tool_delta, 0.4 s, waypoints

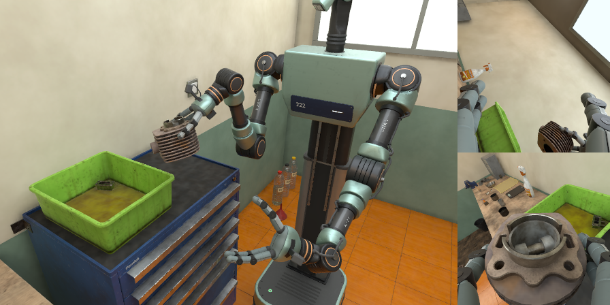R -158 386 893, -69 56 -45, -40 23 89, 112, tips 0 -63 147, 12 66 147, -12 65 147. L 41 496 572, -87 -48 -9, 41 -82 39, 126, tips 0 75 145, 12 -74 147, -12 -74 147. Camera 1651, 0 46 89, 100 -1 0

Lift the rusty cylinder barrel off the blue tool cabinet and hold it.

R509338483553485495486t500554496i500453499m500453499 L501501499500500500500
